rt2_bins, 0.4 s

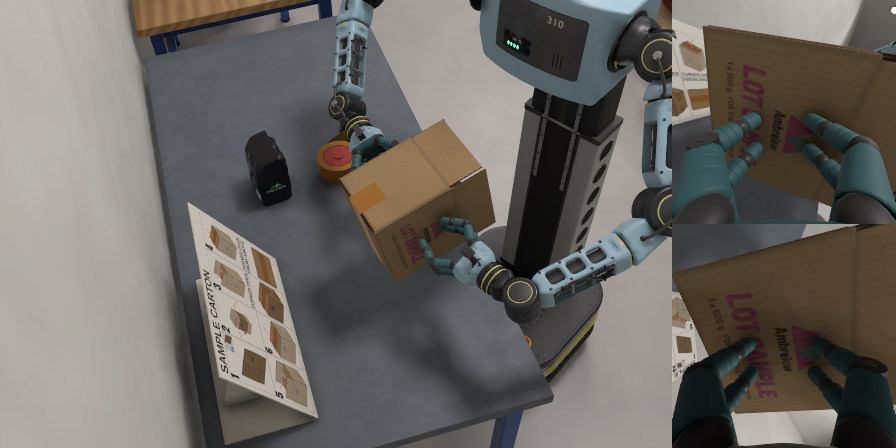R 422 -138 1010, 41 91 -6, -83 40 39, 57, tips 19 -37 131, 19 36 131, -19 35 130, -19 -38 131. L 475 49 1009, -12 -99 -8, -92 8 38, 44, tips 19 28 130, 19 -32 131, -19 -32 131, -19 30 129. Base. Camera 1220 618 2192, -41 -49 -77, -70 71 -7

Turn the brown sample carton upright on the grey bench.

0 125 124 117 126 183 109 109 128 128 128 128 130 128 128 129 128 128 128 128 127 130 118 158 174 151 127 128 129 128 128 127 128 128 127 128 128 130 128 128 128 128
